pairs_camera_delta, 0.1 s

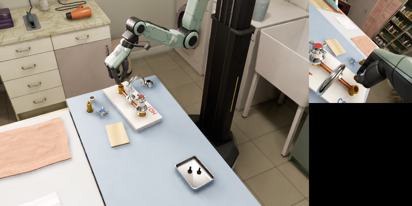R -166 -105 1411, 0 77 64, -78 40 -49, 0, tips 19 43 148, 22 63 150, 8 54 76, -14 52 67. Base. Camera 957, 0 -76 -65

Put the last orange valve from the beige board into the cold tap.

position x=-1 y=-11 z=+35 rotation rx=+0.5 ry=+2.1 rz=+1.4 thumb thumb_x=+1 thumb_y=+10 thumb_z=-3 index index_x=+2 index_y=-10 index_z=-4 middle middle_x=+0 middle_y=+0 middle_z=+0 ring ring_x=+0 ring_y=+0 ring_z=+0 | base forward=+0 left=+0 turn_left=+0.0
